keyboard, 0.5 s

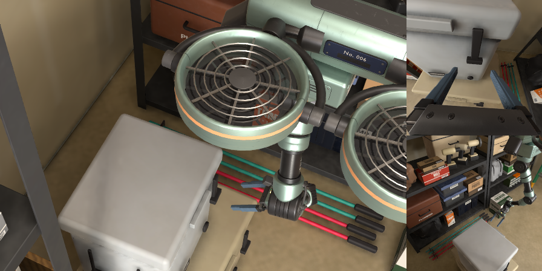R 182 1859 1092, -75 58 31, 38 1 92, 80. Camera 2627, 3 81 58, 100 -3 0

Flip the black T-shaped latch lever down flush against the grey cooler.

esc
